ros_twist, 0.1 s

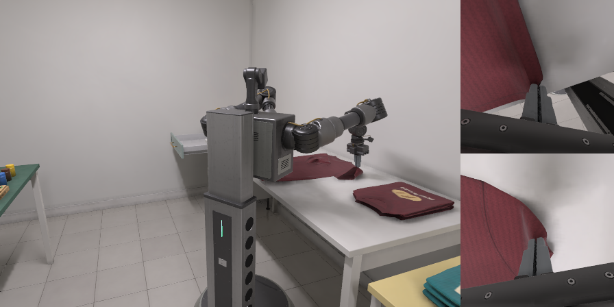R 628 -333 915, 12 -8 -99, -40 -92 2, 2. L 248 13 886, 3 -1 -100, -92 -39 -2, 2. Base. Camera -1093 -762 1440, 76 59 -27, 61 -79 -1

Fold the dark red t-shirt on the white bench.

right_twist: {linear: {x: 0.039, y: 0.072, z: 0.116}, angular: {x: -0.05, y: -0.13, z: -0.11}}
right_gripper: {position: 0.000}
left_twist: {linear: {x: 0.024, y: 0.035, z: 0.058}, angular: {x: -0.03, y: 0.04, z: 0.42}}
left_gripper: {position: 0.001}
cmd_vel: {linear: {x: 0.000, y: 0.000}, angular: {z: 0.00}}
